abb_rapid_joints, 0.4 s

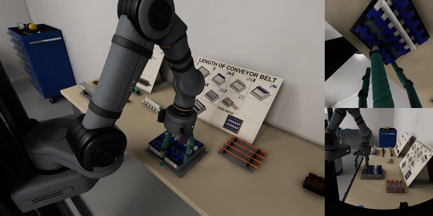R joints 46 -63 25 129 -4 40 -112, 400 -24 57, -15 2 -99, 91 39 -13, 89. Torso joints 777. Base. Camera 188 -461 589, 31 78 -55, 93 -38 -1
MoveAbsJ [46.3,-63.2,24.5,128.8,-3.9,40.2,-112.1], vmax, fine, tool0;
g_MoveTo 88.5;
Set_torso [777.4];
Set_base [0.0,0.0,0.0];

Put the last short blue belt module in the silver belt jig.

MoveAbsJ [46.3,-62.9,24.7,128.5,-3.9,40.7,-112.7], vmax, fine, tool0;
g_MoveTo 103.9;
Set_base [0.0,0.1,0.0];
